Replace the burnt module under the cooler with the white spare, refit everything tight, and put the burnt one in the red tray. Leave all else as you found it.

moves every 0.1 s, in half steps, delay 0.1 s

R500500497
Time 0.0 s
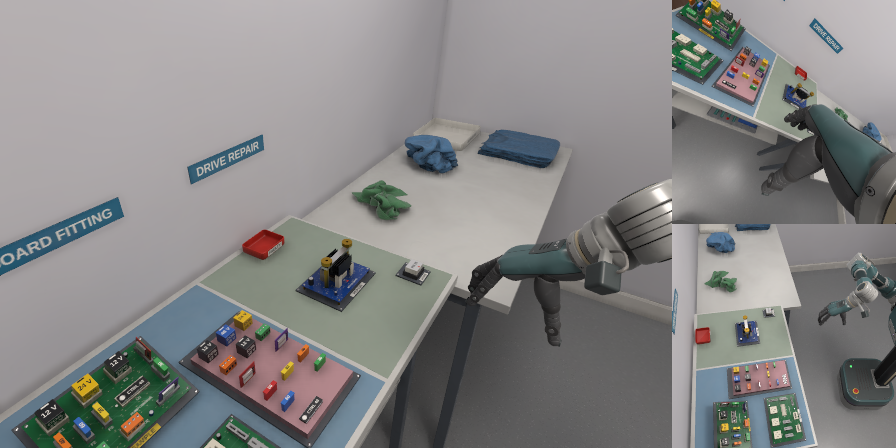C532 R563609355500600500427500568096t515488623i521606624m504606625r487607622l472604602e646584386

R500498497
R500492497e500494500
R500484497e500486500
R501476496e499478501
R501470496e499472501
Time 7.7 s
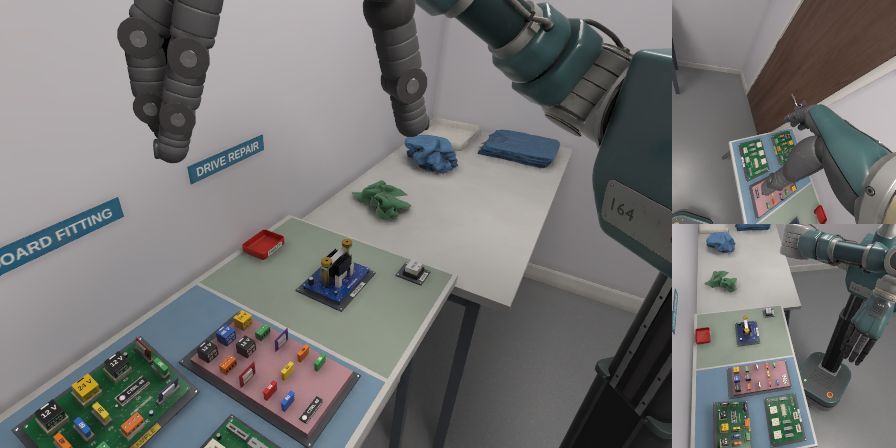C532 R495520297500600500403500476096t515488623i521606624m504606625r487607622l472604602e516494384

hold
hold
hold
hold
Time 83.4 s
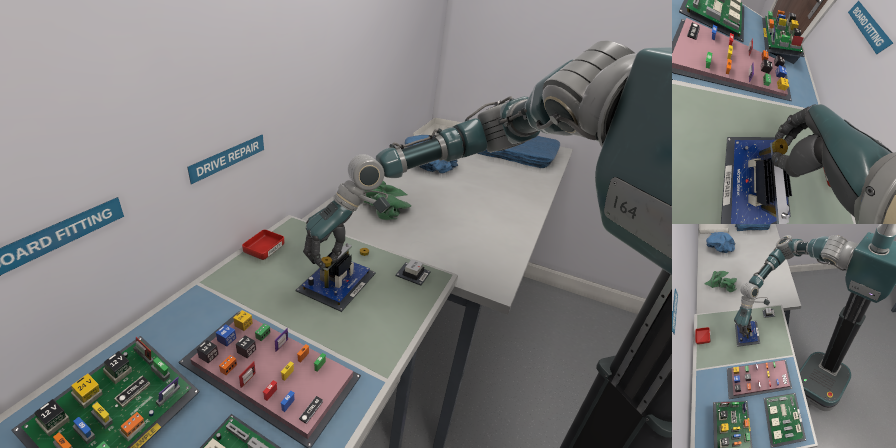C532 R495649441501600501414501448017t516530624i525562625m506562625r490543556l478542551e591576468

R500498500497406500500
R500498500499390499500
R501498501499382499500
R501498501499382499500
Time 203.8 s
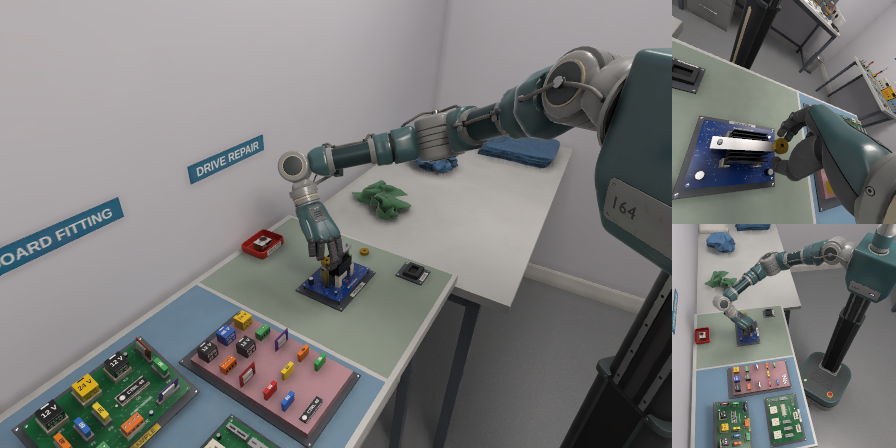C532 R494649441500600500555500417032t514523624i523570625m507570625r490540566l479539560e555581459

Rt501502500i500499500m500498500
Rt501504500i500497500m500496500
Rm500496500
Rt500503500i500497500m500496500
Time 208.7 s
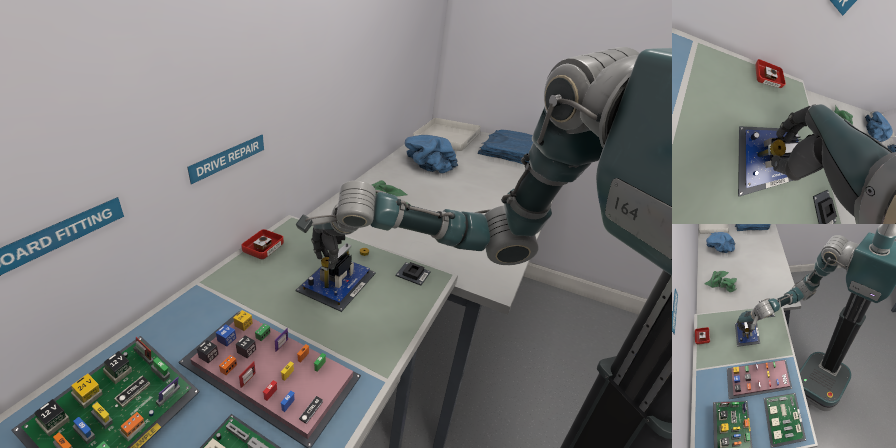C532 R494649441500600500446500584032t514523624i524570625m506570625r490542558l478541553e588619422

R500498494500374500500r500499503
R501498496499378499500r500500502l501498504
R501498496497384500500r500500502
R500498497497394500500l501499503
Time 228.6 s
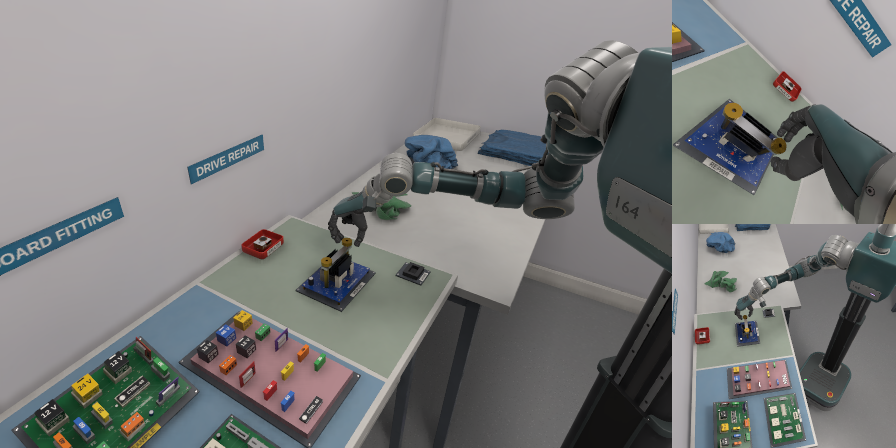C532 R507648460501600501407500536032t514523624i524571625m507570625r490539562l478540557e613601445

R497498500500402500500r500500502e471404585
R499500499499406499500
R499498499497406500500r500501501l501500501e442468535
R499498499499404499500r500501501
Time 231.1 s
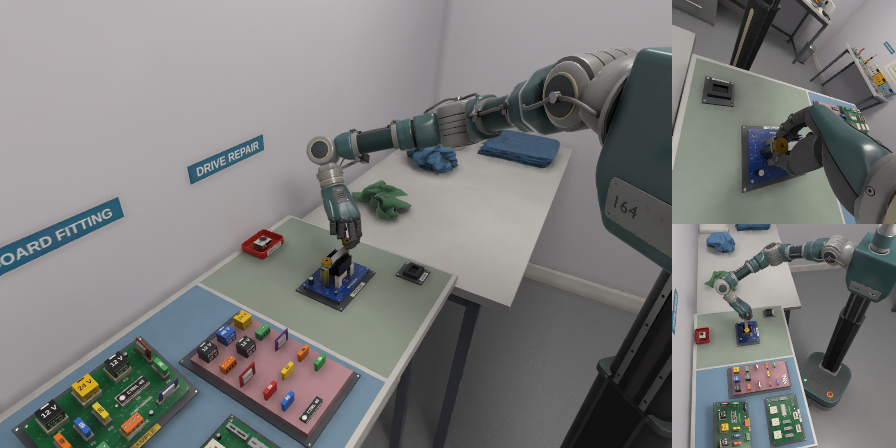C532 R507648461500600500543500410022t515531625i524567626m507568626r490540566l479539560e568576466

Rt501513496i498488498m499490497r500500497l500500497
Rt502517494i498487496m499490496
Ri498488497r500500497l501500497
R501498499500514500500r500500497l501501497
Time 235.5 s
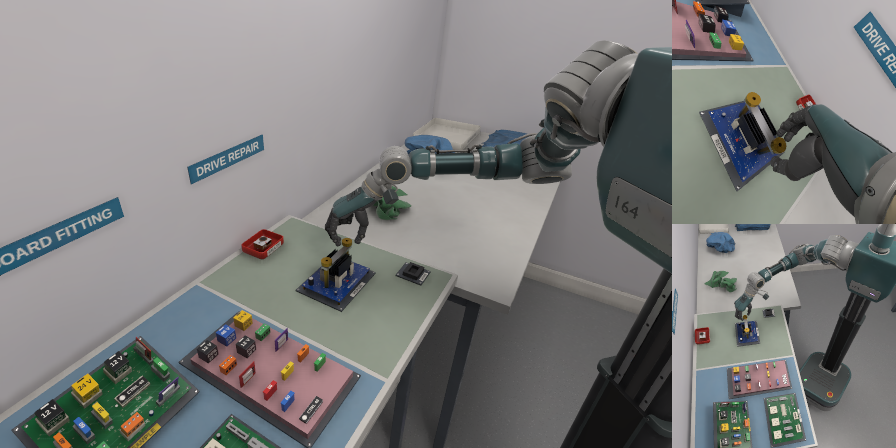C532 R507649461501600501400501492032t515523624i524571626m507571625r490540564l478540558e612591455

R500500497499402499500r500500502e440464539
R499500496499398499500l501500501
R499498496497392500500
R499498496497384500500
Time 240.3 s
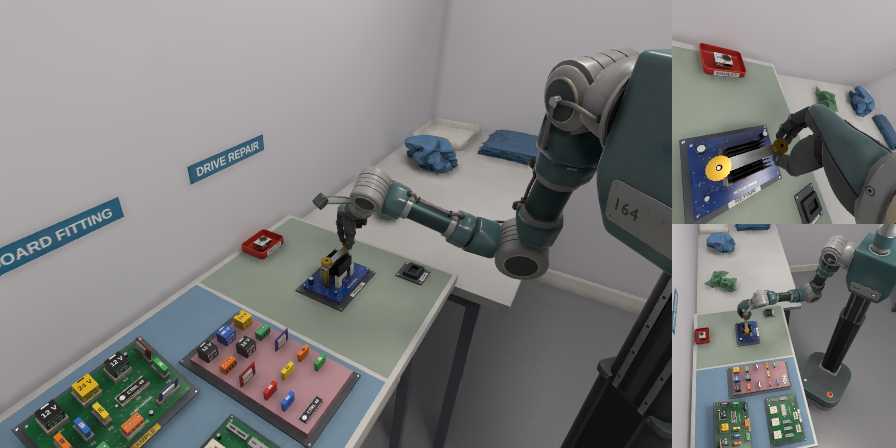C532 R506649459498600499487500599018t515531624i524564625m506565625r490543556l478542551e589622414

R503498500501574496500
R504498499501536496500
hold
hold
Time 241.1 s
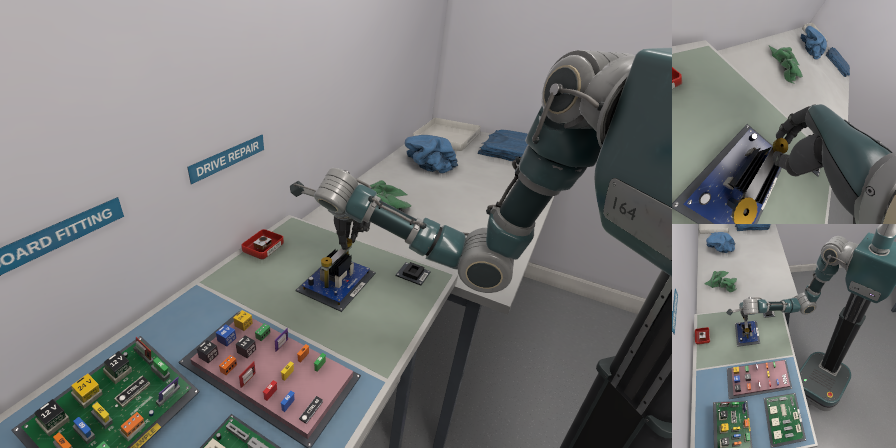C532 R506649459499600500539500592018t515531624i524565625m506565625r490543556l478542551e573622406

R506498500501448499500t499499500i500502500m500502500
R506500500499416499500t500499499i501503500m500503500
R504500501499392499500t500498499i500504500m500504500e611484570
R504500501500378497500t500495499r500500503l501498502
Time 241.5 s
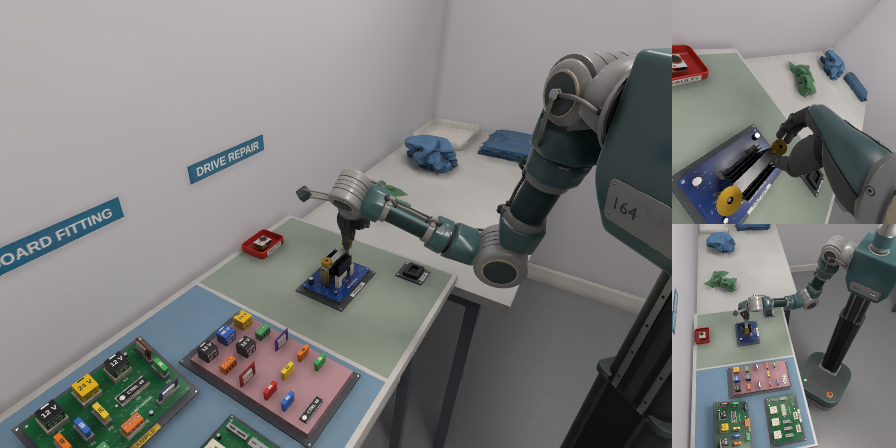C532 R506648460499600500507500600024t514527625i524567625m506567625r490543556l478542551e583622411

R503500500500374497500t500495500r500498506l500498505
R500502497499374499500t500497500r500499504l501498505e601428617
R500500497499376499500t501500500r500498505l500499502
R500500497499382499500r500499504l500500502
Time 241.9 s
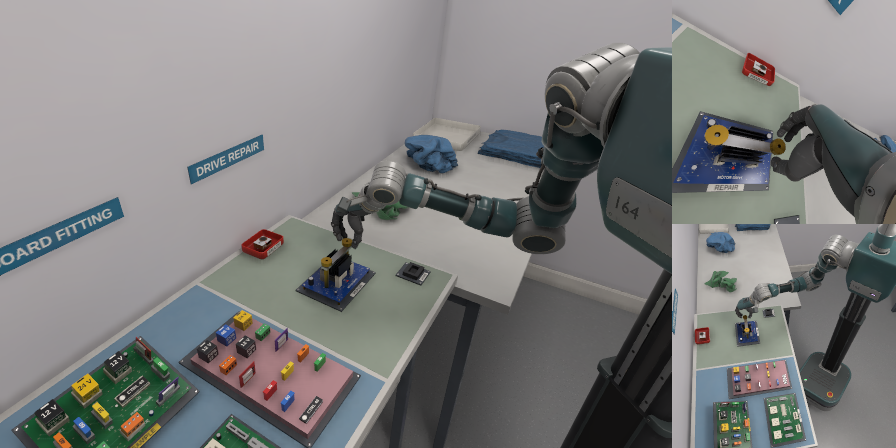C532 R507649460500600501430500571032t514523624i524570625m506570625r490542561l478539555e606613430

R500498497500388500500r500498503l500500502
R500500497499394501500r500500502e498384612
R501500499499400499500i500501501r500500502l501500502e474400590
R500500500499402499500
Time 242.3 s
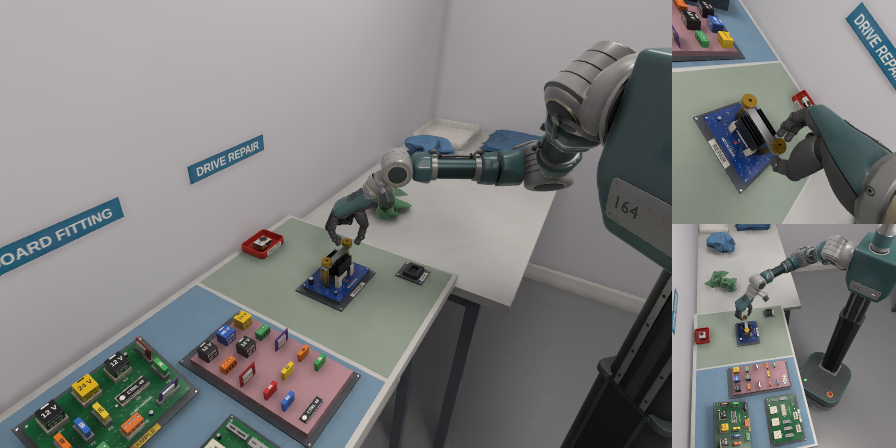C532 R507649460500600501400500501031t515523624i524570625m506570625r490540565l478539558e613591454

R499500499499400499500l500500502e438462542
R500500497499398499500l500500501
R499500496499392499500
R500500497499384499500
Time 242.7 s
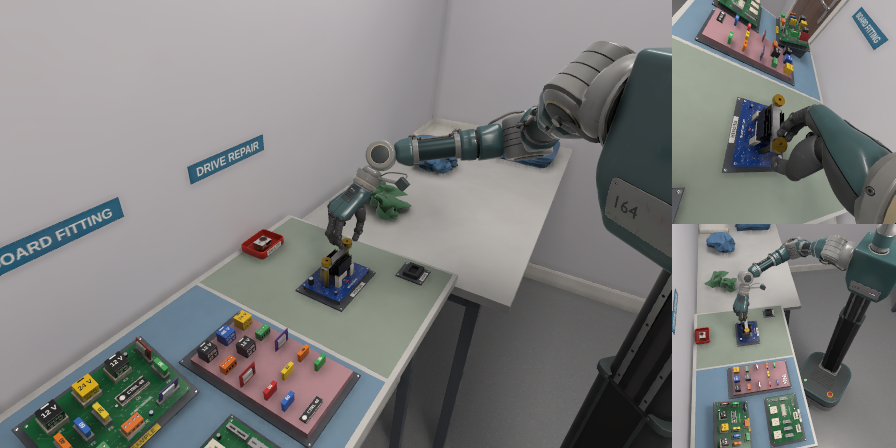C532 R507649461500600501423501437032t515523624i524571626m506570625r490540566l478539560e602582464

R499498499500380500500
R501498499500380500500
R503496500500386497500
R503496500500398497500
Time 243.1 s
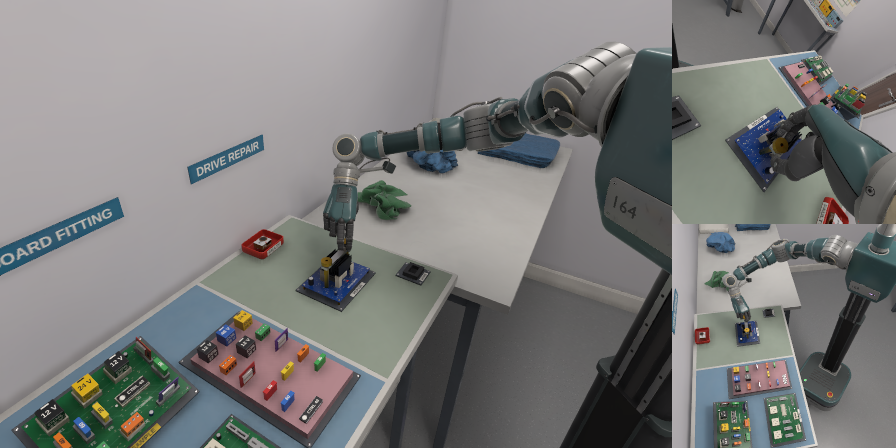C532 R507649460499600500494500400032t515523624i524571626m506570625r490540566l479539560e580578467

R503496500501432499500
R504498499500470500500
hold
R506498500500500500500
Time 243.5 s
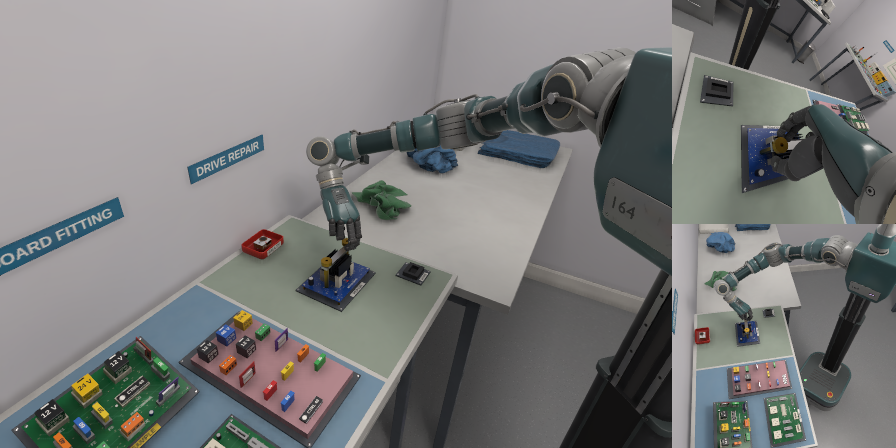C532 R506649460500600500543500410032t515523624i524571626m506570625r490540566l479539560e568576466

hold
hold
Ri500497500
Rt500504501i500493500m500496501
hold
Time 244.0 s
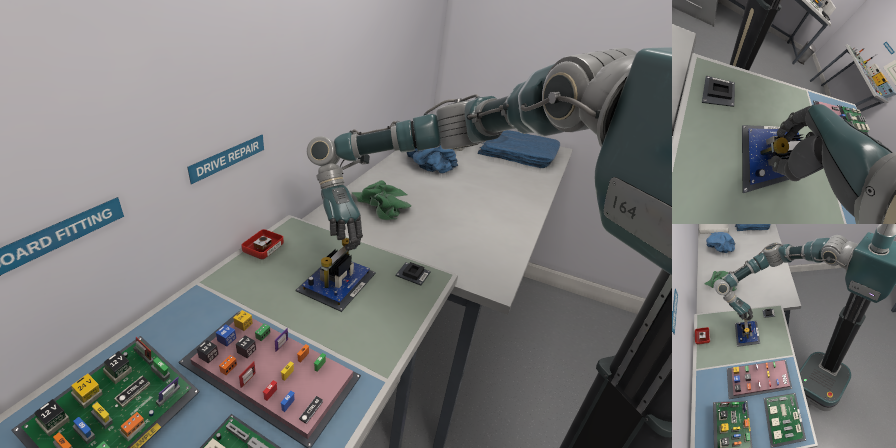C532 R507649461500600500543500410031t515523624i524570626m506570625r490540566l479539560e568576466

Rt500504500i500493499m500495500
Rt500506499i500499499m500500499
hold
Rt500504500
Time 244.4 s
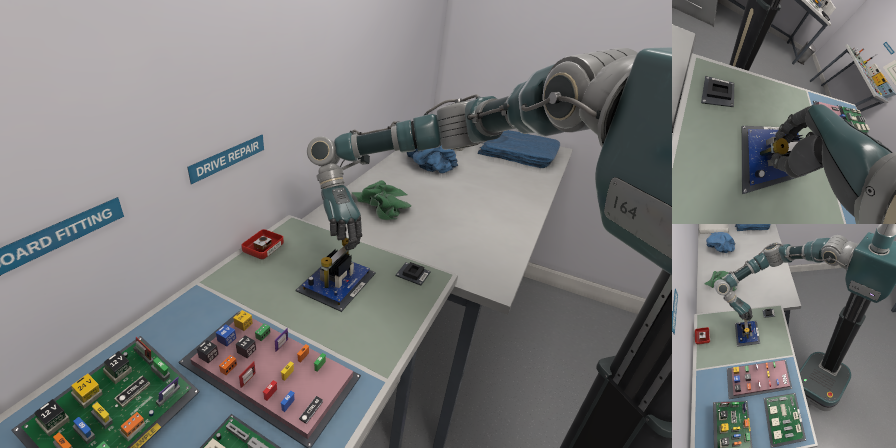C532 R507649460500600500543500410022t515528624i524565626m506567626r490540566l479539560e568577466

Rt500499500i499498500m500499500
R503498497t500505499i499494499m500495499r500500498l500500499
Rt501511497i499491498m500492498r500500497l501500497
Rt501515495i499491497m500492497r500500497
R501498499500516500500t501515495i498491497r500500497l501501497
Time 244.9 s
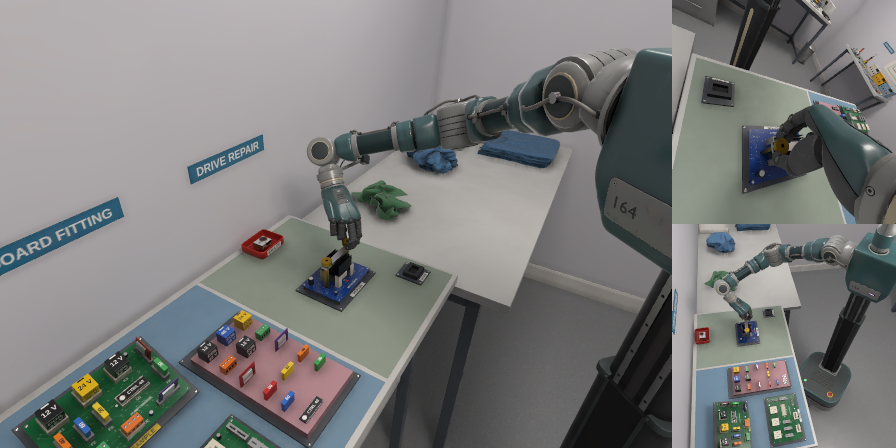C532 R507649461500600500543500410019t516531624i524565626m506566625r490540565l479539558e568577466

R503496500500540500500t501516495i498490497m499491497r500500497
R501496499501572501500r500500497l500500498
R503498497501600501500r500500497l500500498
R501498499501618501500l500501498
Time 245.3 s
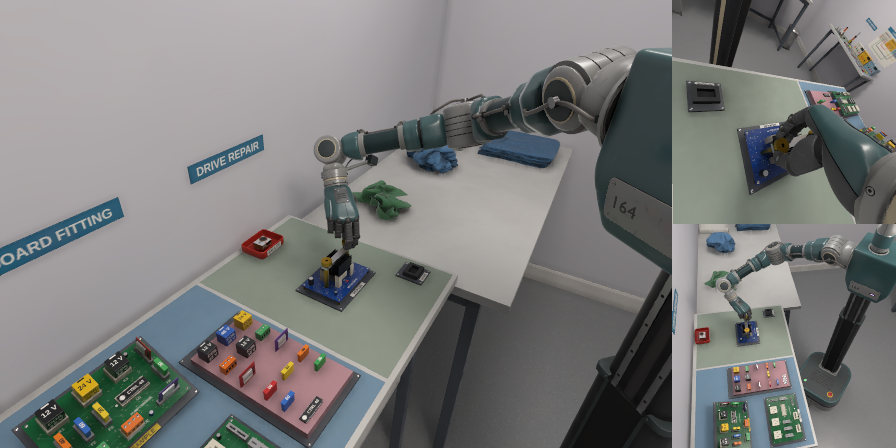C532 R507649461500600500518500402017t515532624i524565625m506566625r490540561l479540555e574576467

R501498499500622503500r500501497l500501498
R500496500500618503500e608514489
R500496500501614501500l500501498
R497496500501608501500r500501498e581520474
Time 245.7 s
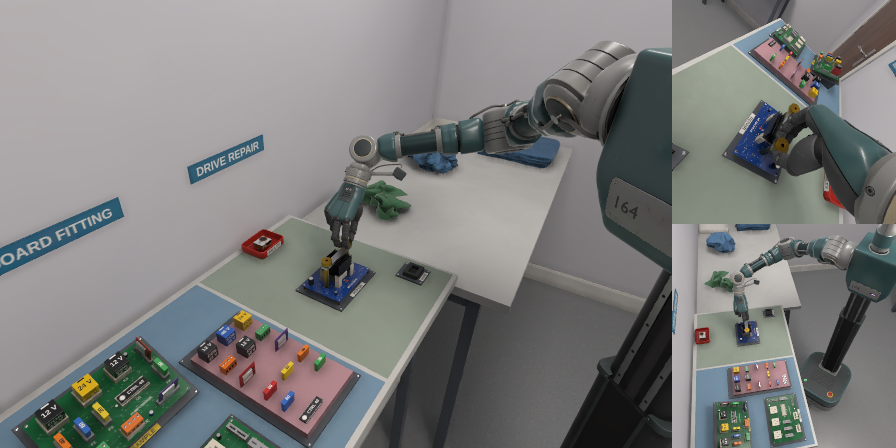C532 R507649460501600500440501420017t515532624i524565625m505565625r490541558l479540552e596579467

R499496499501602504500e571562444
R499498499501600504500e556582428
R497498500501602501500i498489497r499501499e534590418
R499498501501604501500
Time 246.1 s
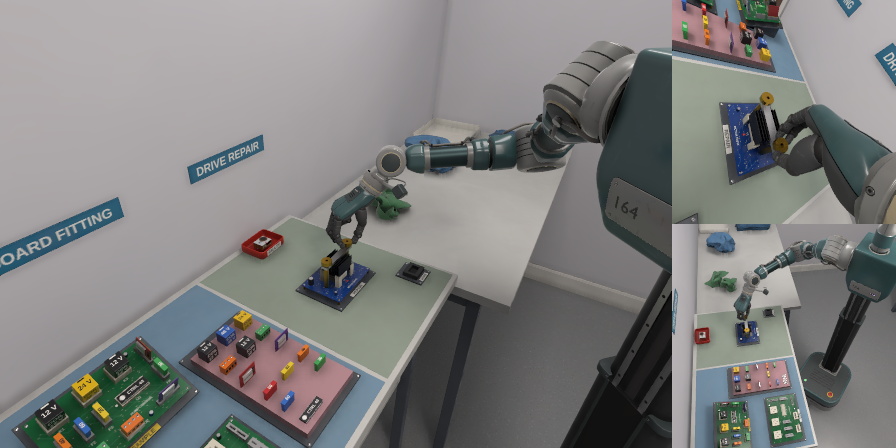C532 R507649460500600500402500481017t516532624i524565625m505565625r490542556l478541551e611589457

R499498501503610500500
R499498501503618500500m501494498r500501500
R499498501503624500500
R500498500503624500500t499517494m500496498
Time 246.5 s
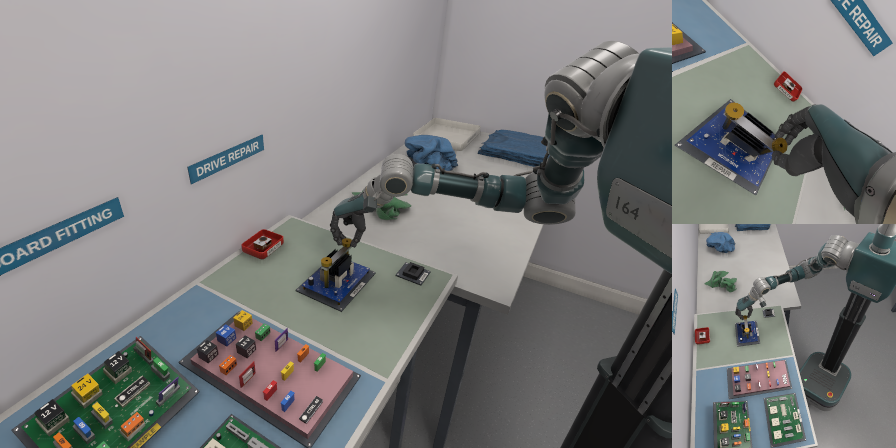C532 R507649460500600500416500554017t517531624i525564626m506563625r490543556l478541551e610609436

R500498500501624499500
R500498500501624499500e373536423
R501498499501618499500
R501498499501604499500e386502458
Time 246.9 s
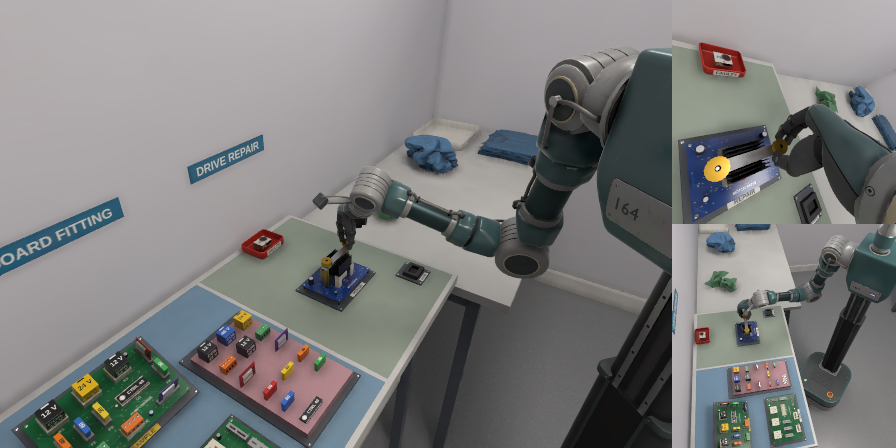C532 R506649460499600500487500599017t515530624i524562625m506563624r490543556l478541551e589622414

R503496497500574497500t503519494i498493498m500497499
R504496499500536497500
R504496499500510497500
hold
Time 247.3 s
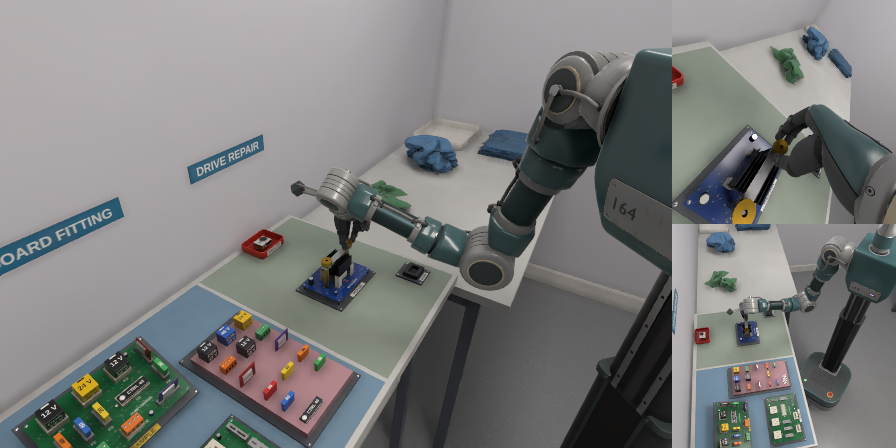C532 R506649460499600500539500592017t514530624i524562625m506563624r490543556l478541551e574622407

hold
R504498499500498497500t501509498i499497499m500499500
R504498499500494497500t499500500i500501500m500501500
R504498499500480497500t500499500
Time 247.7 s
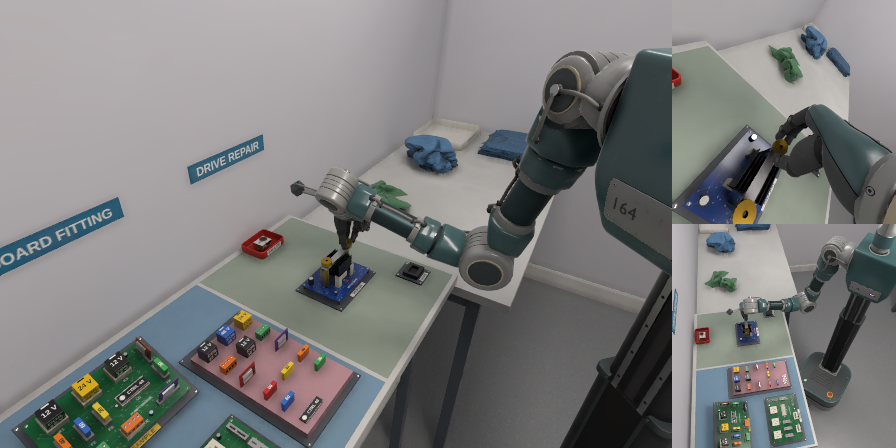C532 R506649460499600501539500592018t515529624i524562625m506563624r490543556l478541551e573622408

R503498497499460499500t500499500i500502500m500502500
R501498499499430499500t499500499i500502500m500503500
R501500499499400499500t499499499i500504500m500504500e601490560
R501500499500382497500t499498499i500506500m500504500r500499502l501498502
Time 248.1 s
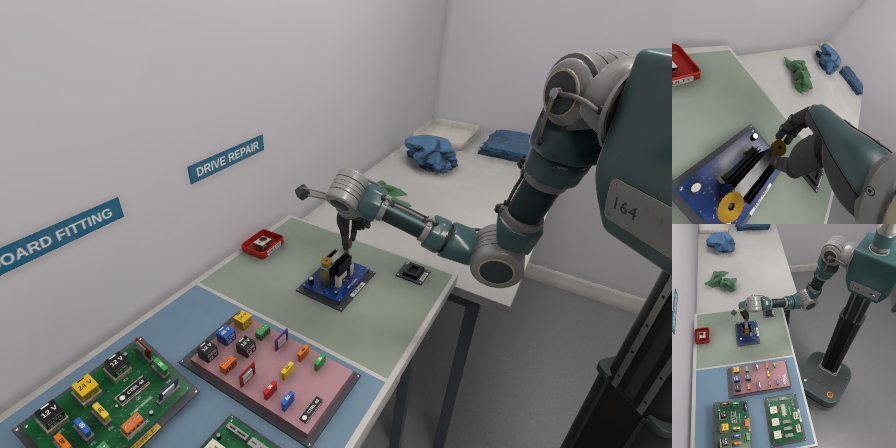C532 R507649460500600500514500599024t515525625i524564625m506565624r490543556l478541551e581622411

R501500496500374497500t500498500m500503501r500498506l501498505
R499498496499374499500m500502501r500499504l500498505e605436610
R497498494499374499500r500497504
R497500494499378499500m500501500r500498504l500500502
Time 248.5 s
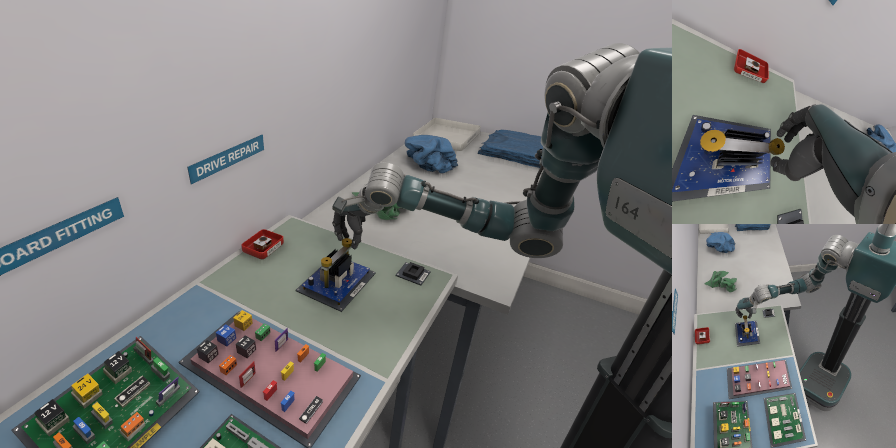C532 R507649461500600501436500577032t515523624i524570625m506569625r490541561l479539555e605615428

R500500494499386499500t500501500l501500502
R500500494497392500500
R499500496499398499500r500501502l500500502e480394599
R497502497499402499500
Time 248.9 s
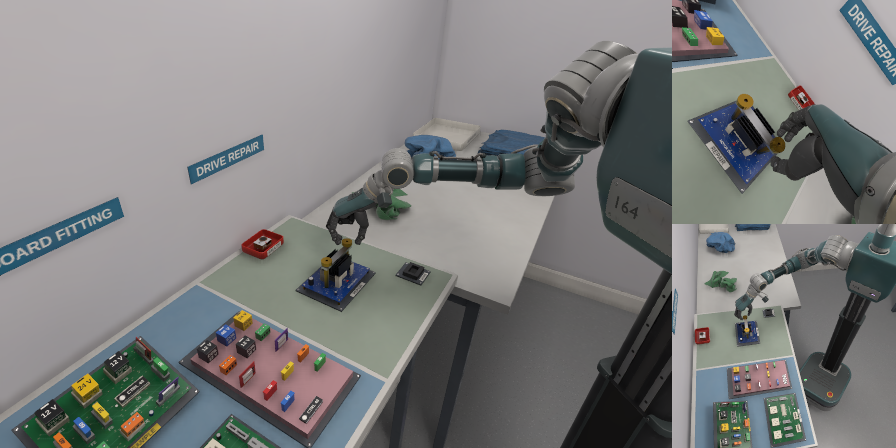C532 R507649461500600501400500508032t515523624i524570625m506570625r490539564l479539558e613593453

R499502496499402499500e443452548
R499500496499400499500
R499500496499394499500
R499500496499386499500
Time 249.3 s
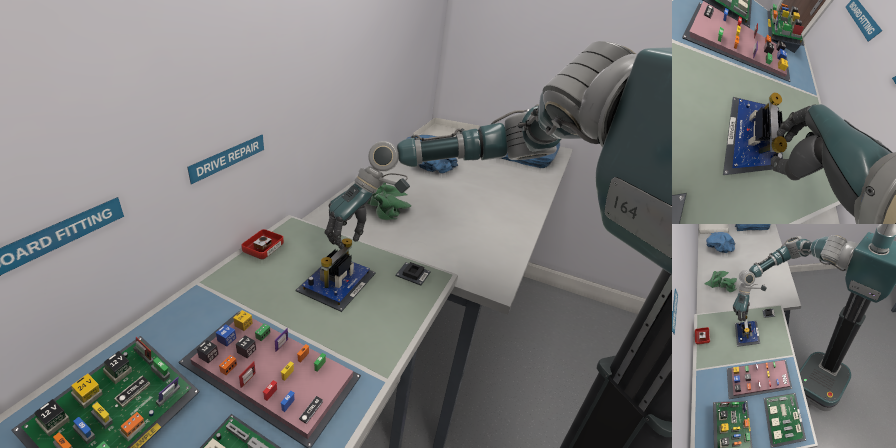C532 R507649461501600501418501443032t515523624i524570625m506570625r490540566l478539559e604581464

R500500497499380499500
R500498497499378499500
R501496499500382497500
R503496500500394497500
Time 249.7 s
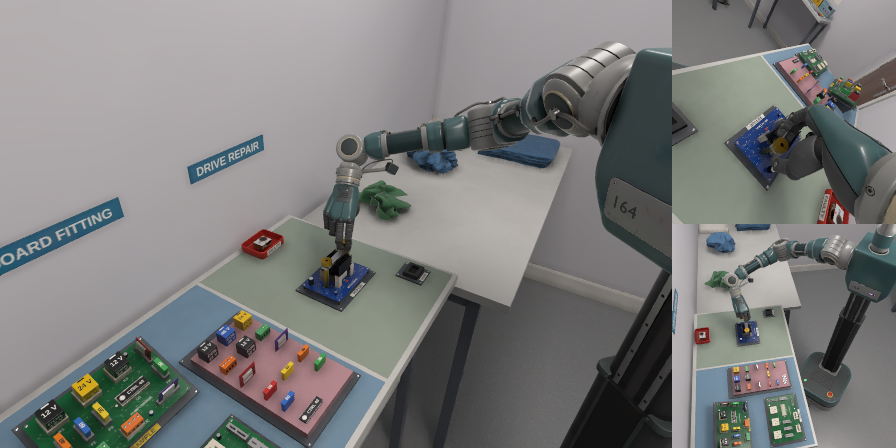C532 R507649460500600500486500401032t515523624i524570625m506570625r490540566l478539559e582578468

R504498501501418499500
R506498500500454500500
hold
hold
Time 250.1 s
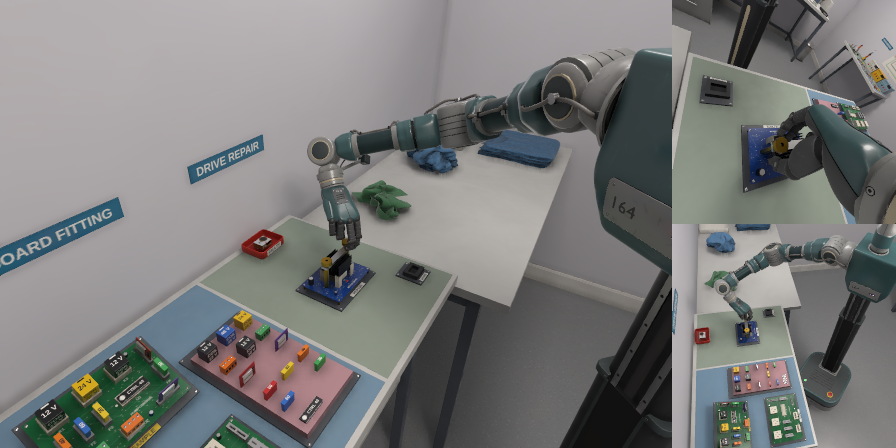C532 R506649461500600500543500410032t515523624i524570625m506570625r490540566l478539559e568576466

hold
hold
hold
hold
Rt500505500i500495500m500496500
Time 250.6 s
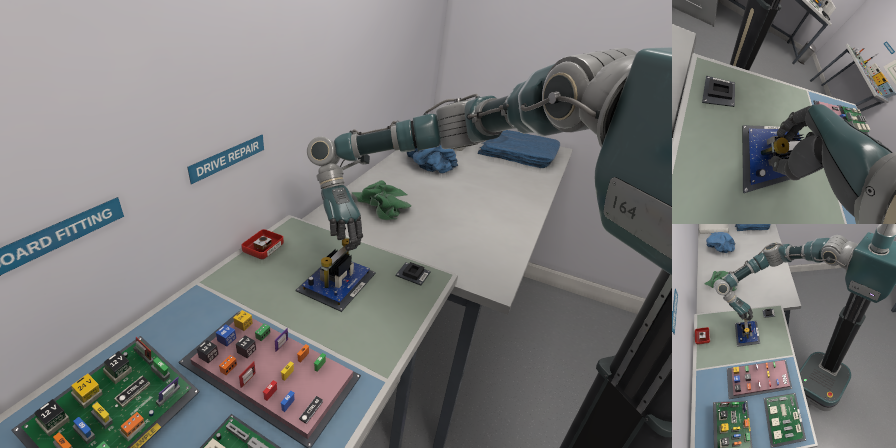C532 R507649461500600500543500410032t515523624i524570625m506570625r490540566l478539559e568576466

hold
Rt500505500i500495500m500495500
Rt500504500i500495500m500501500
Rt500504500i500499500m500501500
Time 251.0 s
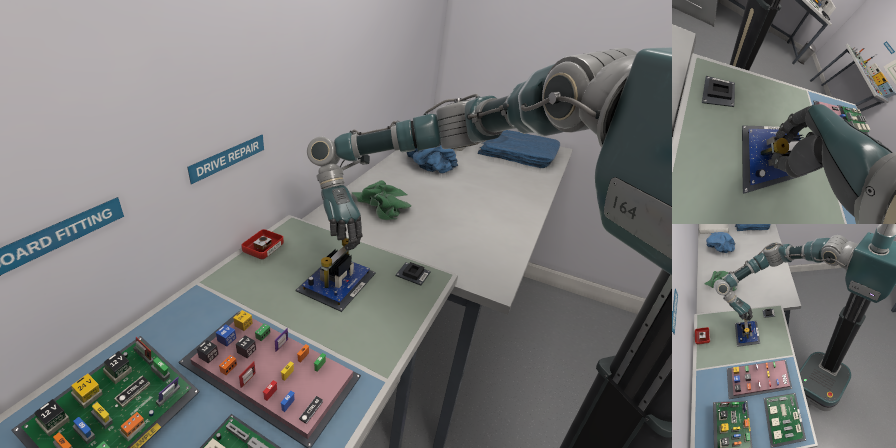C532 R507649461500600500543500410022t515529624i524566626m506567626r490540566l478539559e568576466

Rt500504500
Rt500502499i499496499m500498499
Rt501506498i499493498m500495498r500500498l501500499
Rt501510497i499491498m500493498r500500497l501501497
Rt501511497i499491498r500500497
R501498499500508500500t501512497r500500497l501500497
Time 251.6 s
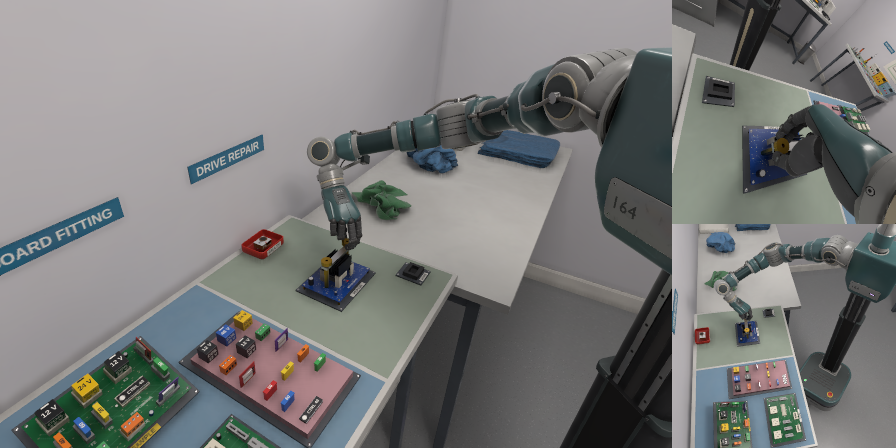C532 R507649461500600500543500410019t515531624i524564625m506567625r490540564l479539558e568576466

R501498499500530500500t501512496m500494498r500500497l500500498
R500498497501558501500t501513496i498491497r500500497l500500498
R500498497501590501500t501514495m500492497r500500497l500501498
R500498497500612503500t501516495i497490497l500501498
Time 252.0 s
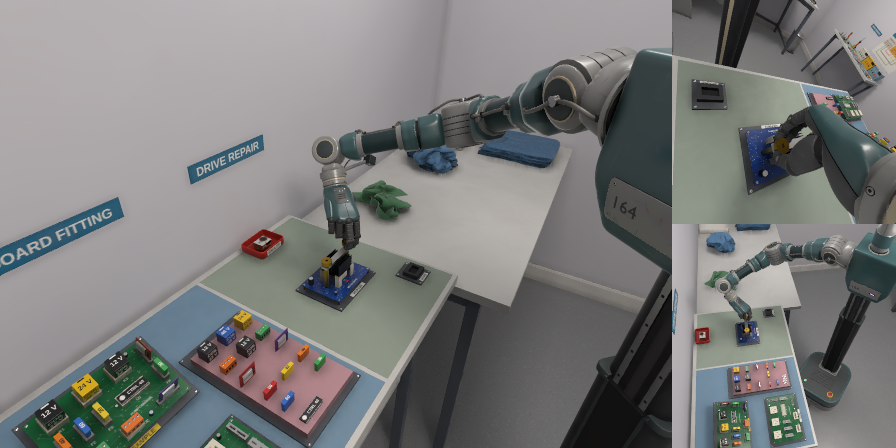C532 R507649461501600500524500403018t515532624i525563626m506567625r490540560l479540555e572576467

R499498499500622503500r500501497l500501498
R499496499500622503500i498490497l500501498
R497496500501618501500
R496496501503612503500r499501499l500501499
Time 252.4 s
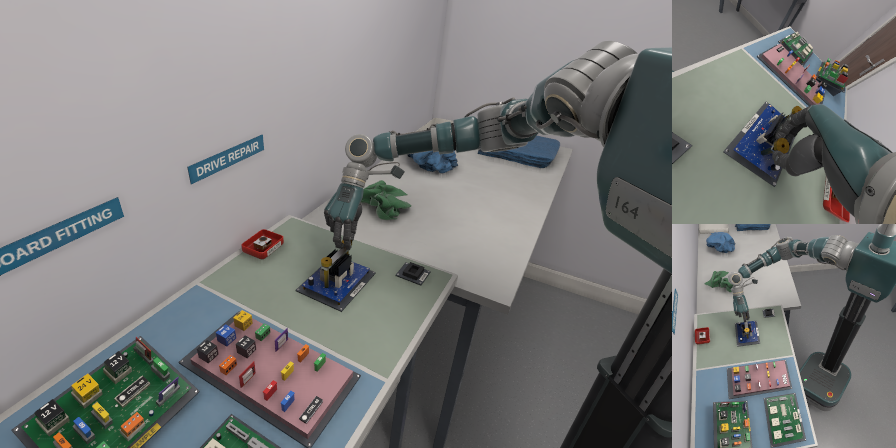C532 R508649460501600500447501415017t516532624i524563626m507566625r490541557l478541552e593579467

R496496501501604504500e575540459
R496496501501600504500e563572438
R496498501501602501500r500502499e544588422
R497498503501604501500
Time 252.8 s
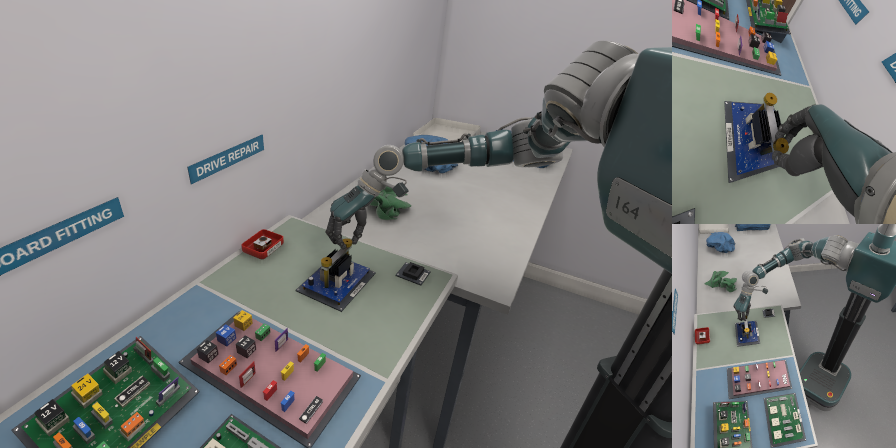C532 R507649460501600499404501473018t516532624i525563626m507566625r490542556l478542551e610587459

R497498503503608503500
R499498501504616501500
R500498503503622500500
R500498503503626500500
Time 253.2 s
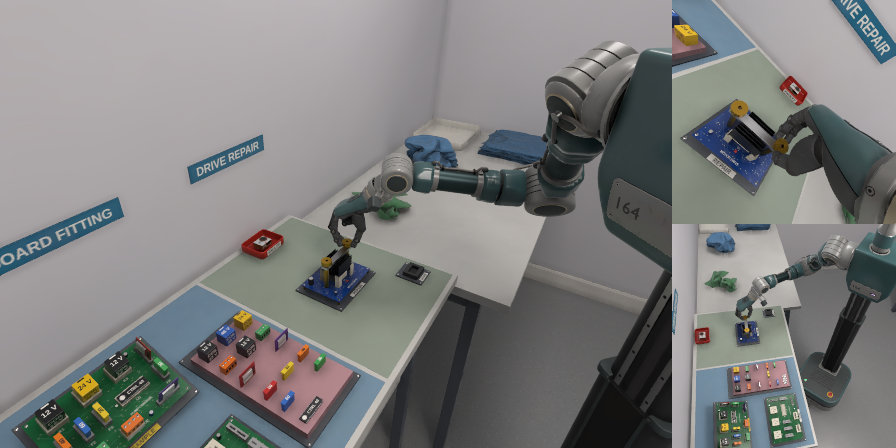C532 R507649459500600499411500546018t517531624i525563626m507565625r490543556l478542551e611606439

R500498503503626500500
R503498503503626497500t499518494m499494498e378546405
R504496501503620497500e377524436
R506496500503610497500
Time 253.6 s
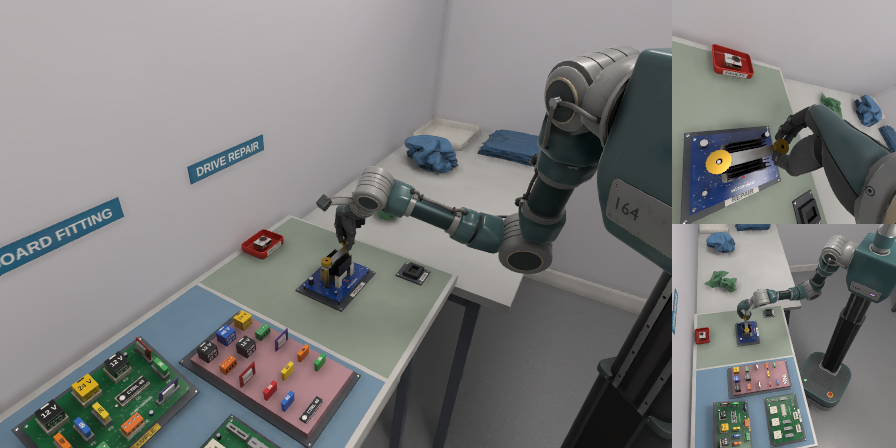C532 R506649459499600499478501598017t516531624i524562625m506565624r490543556l478542551e591621416

R506496500501590499500
R507496499501552499500
hold
hold
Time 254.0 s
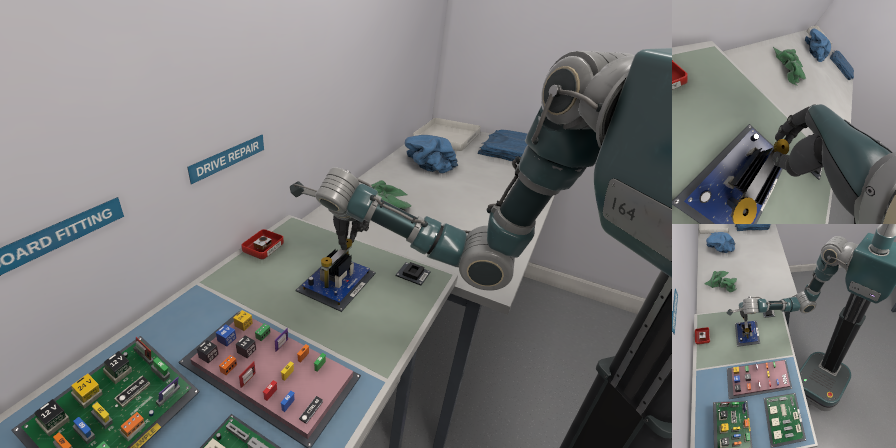C532 R506649460499600500538500593017t514531624i524562625m506565625r490543556l478542551e573622407

R507496499500498497500t501516495i498493498m500495498
R507498499500492497500t500507498i499497499m500498499e507498513
R507498499501474499500t499500500i500500499m500501500
R508496500500450500500t500499500i500501500
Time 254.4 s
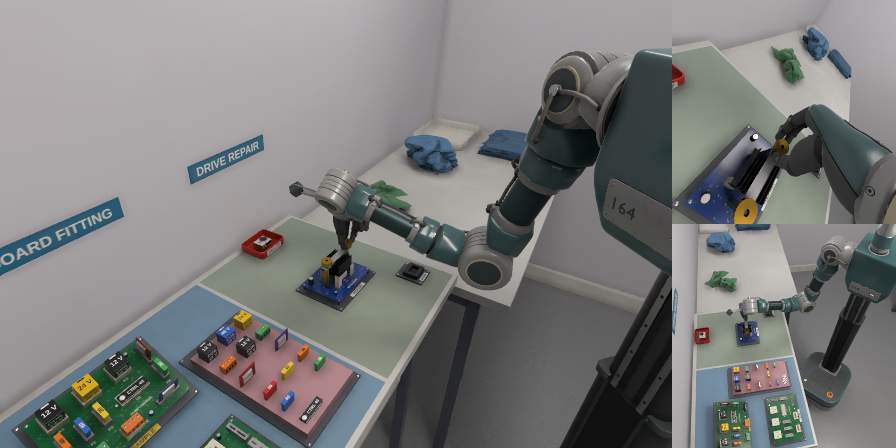C532 R506649460500600500537500593018t515530624i524562625m506565625r490543556l478542551e574622408

R507498501499418499500t499499500i500501500m500502500
R504498501499392499500t499499499i500502500m500503500e611484570
R503500500501378499500t499498499i500504500m500504500
R501498499500376500500t500496499i500506500m500504500r500498504l501498503
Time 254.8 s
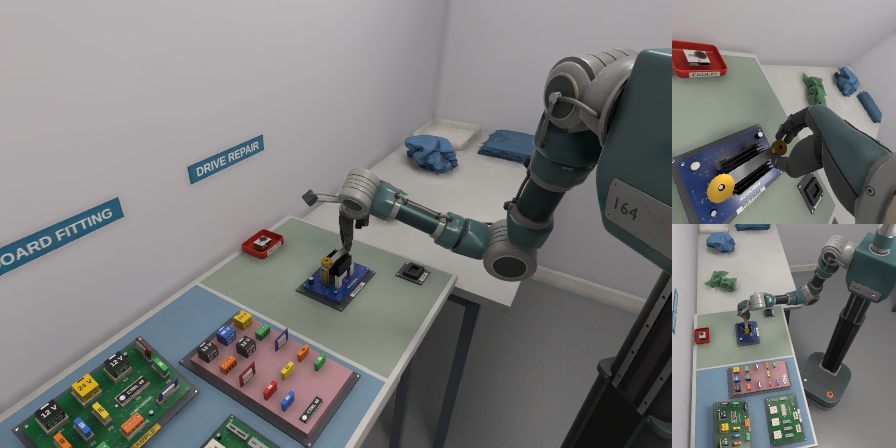C532 R507649460500600500486500599024t515526625i524564625m506567625r490543556l478542551e590621416

R500498497499376499500t500496500m500502500l500499503e600426612
R500496497499376499500t500498500r500498507l501498505
R501498499500382500500r500500504l500499503
R500498497499388501500r500500504
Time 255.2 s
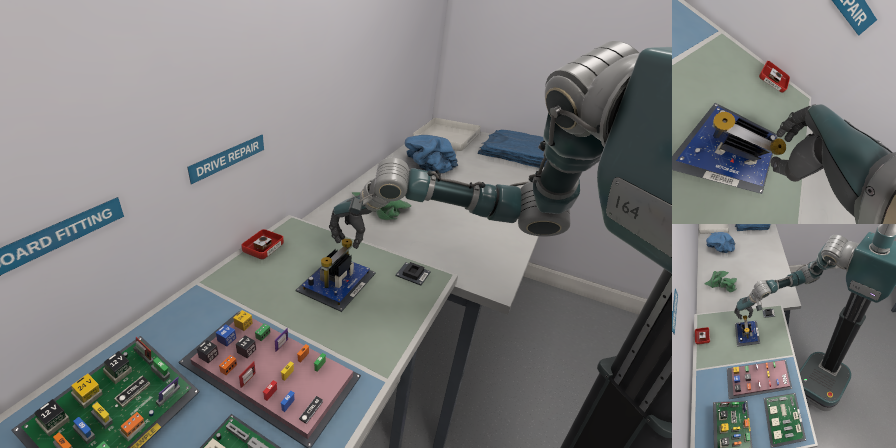C532 R507649460501600501416501554032t515523624i524570625m506571625r490541560l478540554e610607438

R500498497499396501500l500500502e497386610
R499498499497400500500r500500502e471404588
R499500499499404499500r500500502
R497498497500404500500l501500502
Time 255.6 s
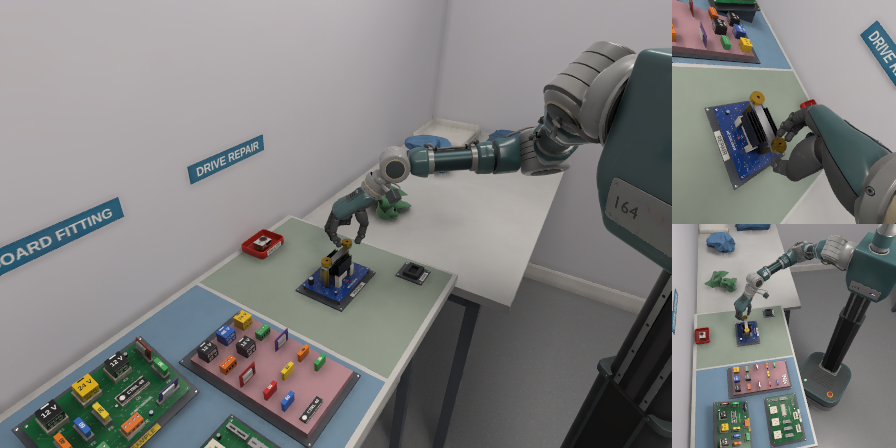C532 R507649461501600500401501484032t515523624i524570625m506571625r490541564l478540558e611586459

R499498496500402500500r500499501
R500498497497396500500
R500500497499386499500
R500500497499380499500
